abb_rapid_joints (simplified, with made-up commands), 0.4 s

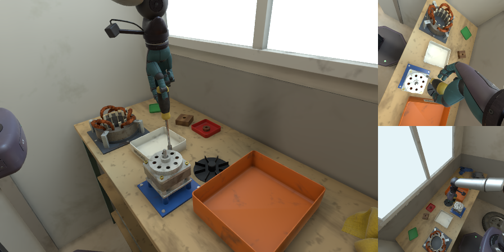R joints 39 30 27 90 -5 59 -89, 506 -156 1122, -7 -47 -88, 25 84 -47, 44, tips 15 18 124, 24 77 125, 7 77 126, -10 40 66, -21 39 60. Torso joints 800. Base. Camera 221 -652 1360, 51 69 -51, 78 -62 -5
MoveAbsJ [39.1,29.9,26.6,90.5,-4.7,59.0,-89.0], v10, fine, tool0;
g_MoveTo 43.9;
Set_thumb [15.1,17.8,123.9];
Set_index [23.6,76.5,125.5];
Set_middle [6.8,76.9,125.8];
Set_ring [-9.7,40.4,65.8];
Set_little [-20.9,39.5,59.6];
Set_torso [799.7];
Set_base [0.0,0.0,0.0];

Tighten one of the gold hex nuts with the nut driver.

MoveAbsJ [47.4,33.2,38.8,90.6,-13.4,68.7,-142.4], v150, fine, tool0;
g_MoveTo 44.0;
Set_thumb [15.3,18.1,123.9];
Set_middle [6.7,77.4,125.8];
Set_little [-21.5,39.7,59.1];
